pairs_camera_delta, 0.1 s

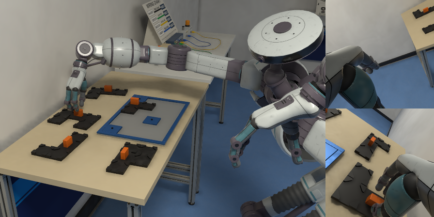R -385 -15 1670, -2 91 42, -35 39 -85, 31, tips 21 33 153, 30 84 154, 5 84 154. L 240 113 844, -2 91 42, 100 2 0, 119, tips 21 14 152, 30 -130 154, 6 -130 154. Base. Camera 761, 2 -91 -42

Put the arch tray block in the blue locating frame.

R: position x=-1 y=+14 z=+5 grip=-7 thumb thumb_x=+0 thumb_y=+4 thumb_z=+0 index index_x=+0 index_y=-4 index_z=+0 middle middle_x=+0 middle_y=-5 middle_z=+0 | L: position x=+0 y=+0 z=+0 | base forward=+0 left=+0 turn_left=+0.0
